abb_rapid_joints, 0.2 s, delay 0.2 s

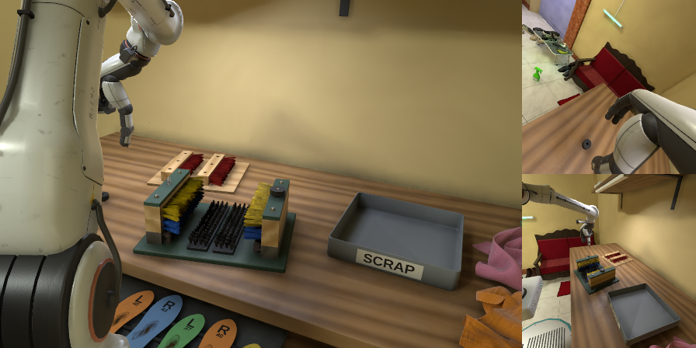R joints -24 25 82 19 80 -117, 556 381 170, 3 5 -100, -23 97 4, 85, tips 21 13 176, 33 119 178, 9 120 178, -14 58 92, -30 56 83. Torso joints 461. Base. Camera -147 -295 461, 86 35 -38, 39 -92 4
MoveAbsJ [-24.3,25.4,82.1,18.8,80.1,-117.4], vmax, fine, tool0;
g_MoveTo 84.9;
Set_thumb [21.4,13.1,176.4];
Set_index [33.3,119.0,177.9];
Set_middle [8.6,119.7,177.6];
Set_ring [-14.3,58.2,91.7];
Set_little [-30.5,56.2,82.6];
Set_torso [461.0];
Set_base [0.0,0.0,0.0];

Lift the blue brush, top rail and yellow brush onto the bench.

MoveAbsJ [-16.5,14.1,96.9,19.9,77.6,-127.9], vmax, fine, tool0;
g_MoveTo 85.0;
Set_thumb [21.5,13.2,176.4];
Set_index [33.2,118.7,177.8];
Set_middle [8.6,119.9,177.6];
Set_ring [-14.3,57.2,93.3];
Set_little [-29.7,55.2,84.7];
